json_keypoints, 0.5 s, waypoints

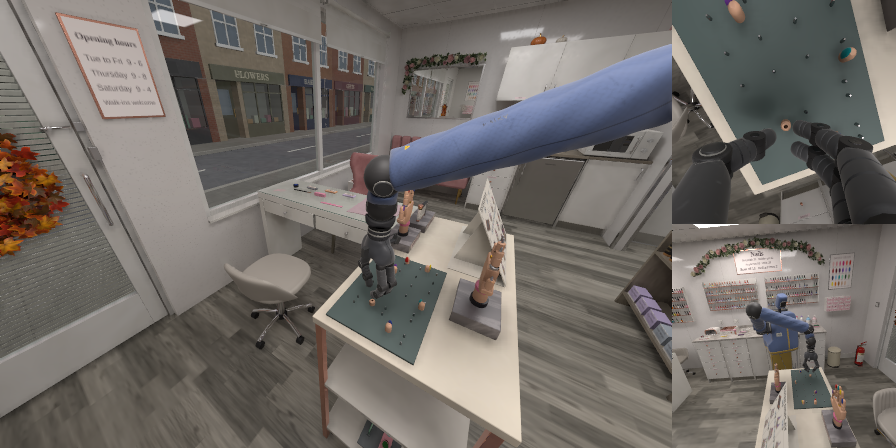R 665 98 924, 0 0 -100, -65 -76 1, 19, tips 0 -22 177, 15 20 178, -15 20 178. Camera 143 30 1412, 83 30 -47, 34 -94 0
{"arm": {"points": [665.2, 98.2, 1044.4, 677.6, 112.7, 924.3, 651.9, 82.8, 924.5], "thumb": [0.0, -21.6, 177.0], "index": [15.2, 20.4, 178.4], "middle": [-15.2, 20.3, 178.2]}}

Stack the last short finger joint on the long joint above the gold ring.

{"arm": {"points": [663.7, 98.0, 997.7, 676.4, 113.2, 877.7, 650.7, 83.3, 877.7], "index": [15.2, 19.9, 178.4], "middle": [-15.2, 19.5, 178.0]}}
